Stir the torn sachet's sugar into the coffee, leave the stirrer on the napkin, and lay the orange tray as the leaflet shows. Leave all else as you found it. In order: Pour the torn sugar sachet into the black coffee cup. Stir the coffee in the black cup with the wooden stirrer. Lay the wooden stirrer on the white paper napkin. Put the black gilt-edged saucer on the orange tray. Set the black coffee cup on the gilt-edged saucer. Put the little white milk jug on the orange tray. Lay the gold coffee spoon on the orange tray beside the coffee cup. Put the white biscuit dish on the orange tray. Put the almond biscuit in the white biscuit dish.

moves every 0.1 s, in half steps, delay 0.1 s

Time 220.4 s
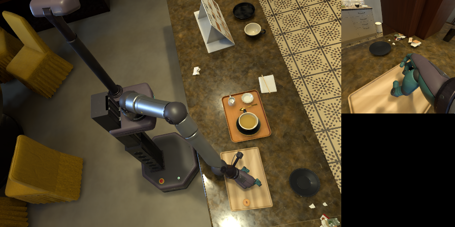C563 R528855316538587533565500424029t516516607i516578608m506544574r490540566l478539560e449750366

R444536374486474514500
R449538393487474511500
R460540421490478508500
R471538447493484505500
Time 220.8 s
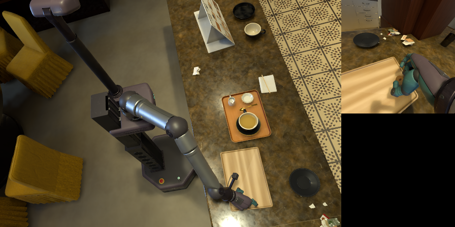C563 R518863291524592530577501436029t516516607i516578608m506544574r490540566l478539560e446767353

R483526472
hold
R496502500
hold
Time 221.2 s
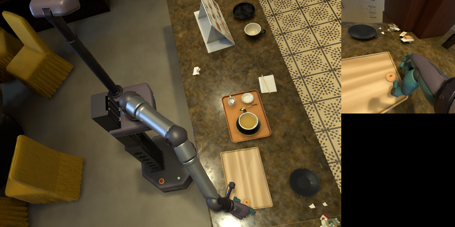C563 R515868285521593529580501440029t516516607i516578608m506544574r490540566l478539560e445772350

hold
hold
hold
hold
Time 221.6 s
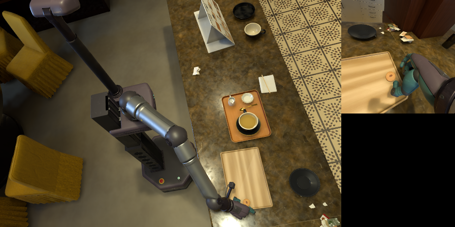C563 R515868285521593529580501440029t516516607i516578608m506544574r490540566l478539560e445772350

R500496504
hold
hold
hold
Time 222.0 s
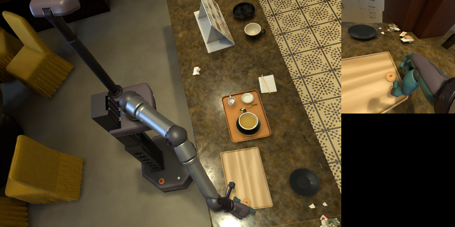C563 R515867286522593529580500440029t516516607i516578608m506544574r490540566l478539560e445772350

R496498501
hold
R500504506
R508514516
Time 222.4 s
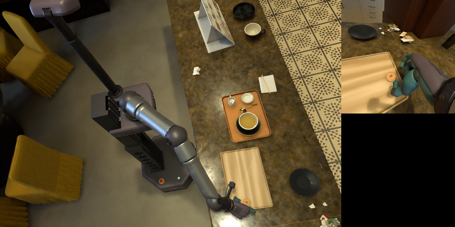C563 R515867286522593529580500440029t516516607i516578608m506544574r490540566l478539560e445772350

R515530522
R517544523
R513550518
R507552512
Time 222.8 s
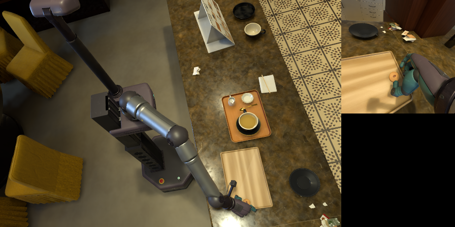C563 R518872288521593529580501440029t516516607i516578608m506544574r490540566l478539560e446775350

R502542506
R499532503
R498518501
hold
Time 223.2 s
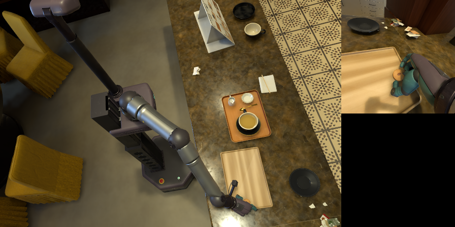C563 R519880290521593529580501440029t516516607i516578608m506544574r490540566l478539560e446781350

R496500501
hold
hold
hold
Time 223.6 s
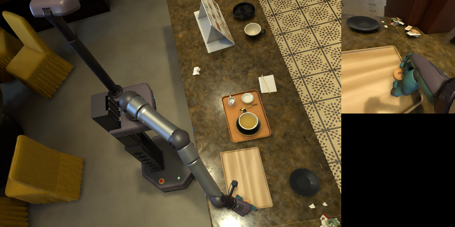C563 R519881290521593529580500440029t516516607i516578608m506544574r490540566l478539560e446782349

Rt501506499i501495500
hold
Ri501495500
Rt500502500i500495500
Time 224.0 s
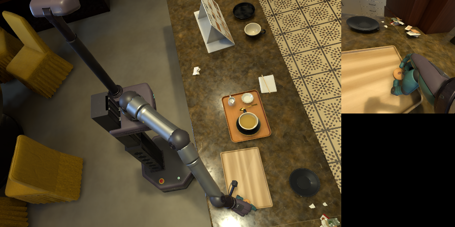C563 R519881290522593529580500440022t517521606i517573608m506544574r490540566l478539560e446782349

Rt500501500i500495500
Rt500499500i500498500
Ri500498499l500500499
Rt500503499i501497498m500500497r500500497l501500497
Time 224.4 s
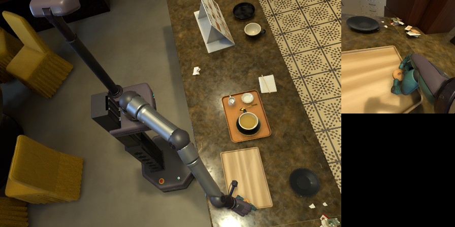C563 R519881290522593529580500440021t517521607i517570608m506544574r490540566l478539560e446782349

hold
Rt500505499i501495499m500500497r500500497l501501497
Rm500500497r500500497l501500497
Rm500500497r500500497l500500498
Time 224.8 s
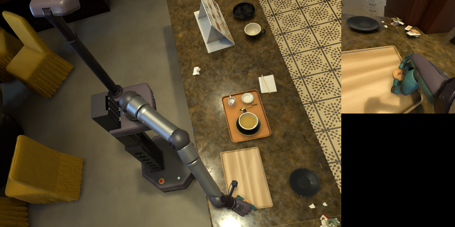C563 R519881290522593529580500440020t517522607i517570608m506544571r490540563l479540556e446782349

Rm500500497r500500497l500500498
Rm500500497r500500497l500500498
R499486503
R500462504m500500497r500501498l500501498
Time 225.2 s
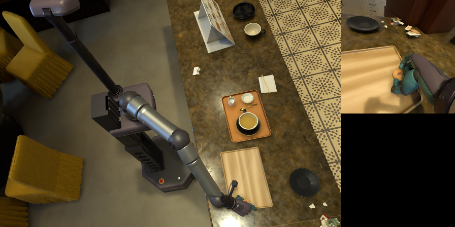C563 R519881290522593529580501440020t517522607i517570608m506544567r490540559l479539554e446782349

R503434520504506499500e513438523
R511412545509518496500
R521408578517528494500m500501498r499501499l500501499
R529408605521536492500
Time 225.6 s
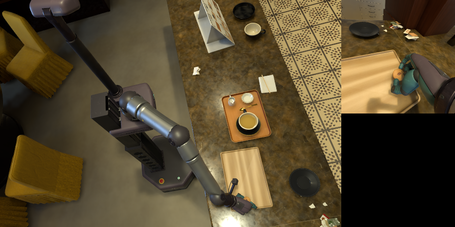C563 R520870294525592531576501435020t517522607i517570608m506544564r490541558l478541552e448767355

R532418625525540493500
R534426637525542493500r500501499e513394591
R533436646524538495500
R532444648520536497500
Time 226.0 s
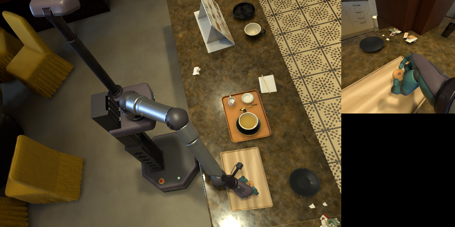C563 R526858312535586536561507421021t517522607i517570608m506545563r490542557l478541551e450752365

R531450651518532497500
R530456653515528499500
R527462657513524500500
R526466659509520501500
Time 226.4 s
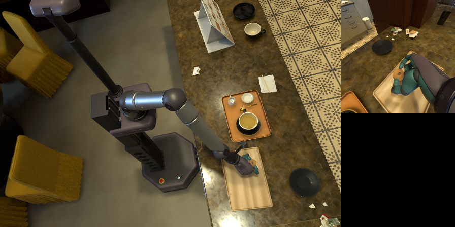C563 R533848341545581537542517411021t517522607i517570608m506545563r490542556l478541551e449736385

R524472660507516502500
R524476660505514502500
R521482659504512505500
R519486659500510506500
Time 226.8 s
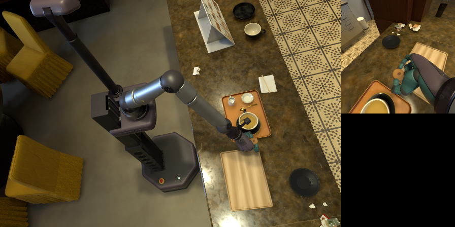C563 R537843365548580535534520408021t517522607i517570608m506545563r490542556l478541551e449731399

R519490659498508507500
R518496662496504506500e502502568
R518504662494500507500e509512574
R514514661490496508500
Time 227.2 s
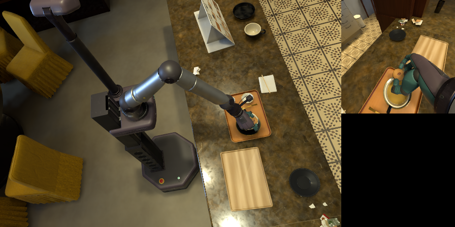C563 R541841392547582532528521406021t517522607i517570608m506545563r490542556l478541551e448729408

R509526659486492509500
R505540654484486508500
R499558644479478508500
R492578631477470507500e523568590
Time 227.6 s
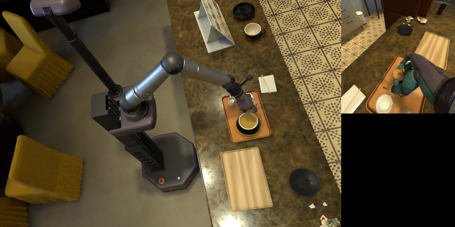C563 R542847423541587527532514406021t517522607i517570608m506545563r490542556l478541551e451736425

R488590609475468507500e522574586
R484594583477468507500e518574577
R486586552482474504500
R487576528488480502500
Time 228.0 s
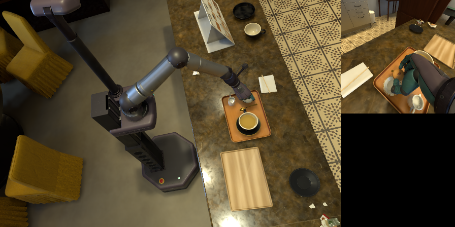C563 R541860441533592522547504412021t517522607i517570608m506545563r490542556l478541551e454745436

R492554514
R495530504498494501500
hold
hold
